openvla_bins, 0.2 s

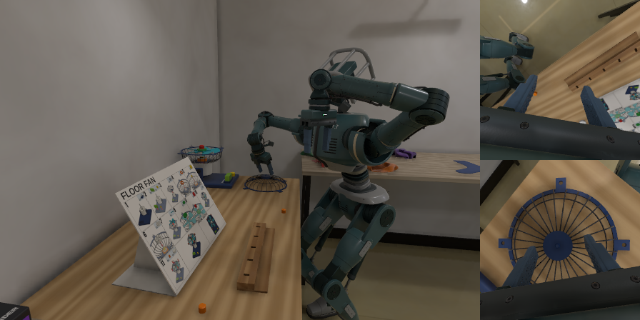R 142 63 1578, 32 81 48, 67 16 -72, 72. L 244 -38 917, 0 97 24, -87 11 -48, 68. Base. Camera 507, 0 -97 -23

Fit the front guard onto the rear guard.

127 128 134 130 124 128 157 128 128 128 128 128 128 158 128 128 128
